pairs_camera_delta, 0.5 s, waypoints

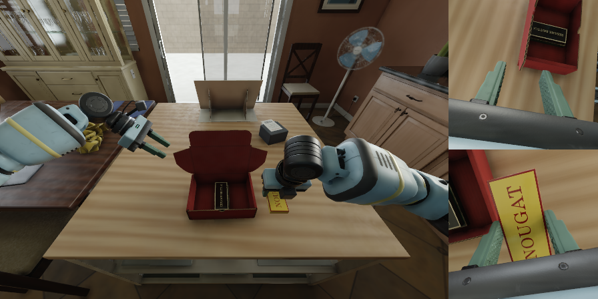R 162 138 476, 1 58 82, 100 0 -2, 55. L -208 -1 516, 67 53 52, 3 68 -73, 45. Base. Head 0 42. Camera 559, 0 -74 -67

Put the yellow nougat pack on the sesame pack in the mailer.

R: position x=-154 y=-18 z=+44 rotation rx=-0.1 ry=-1.7 rz=-1.6 grip=-2 | L: position x=+0 y=+0 z=+0 | head pan=-0.1 tilt=+0.0
